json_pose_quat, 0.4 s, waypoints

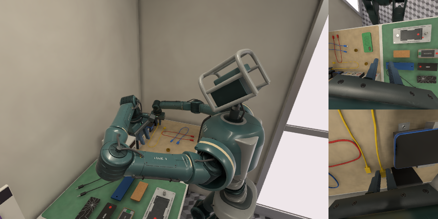R 642 -349 49, 12 -31 -94, 94 34 1, 16. L 373 159 287, -18 -25 -95, 2 97 -26, 28. Base. Camera -66 693 775, 48 -76 -43, -84 -54 3
{"right": {"position": [0.642, -0.349, 0.049], "rotation": [0.140, 0.567, 0.807, -0.093], "gripper": 0.016}, "left": {"position": [0.373, 0.159, 0.287], "rotation": [0.086, -0.022, -0.987, 0.130], "gripper": 0.028}, "base": [0.000, 0.000, 0.000]}

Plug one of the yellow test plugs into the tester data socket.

{"right": {"position": [0.610, -0.287, 0.095], "rotation": [0.161, 0.352, 0.920, -0.056], "gripper": 0.000}, "left": {"position": [0.373, 0.158, 0.288], "rotation": [0.087, -0.022, -0.987, 0.130]}}
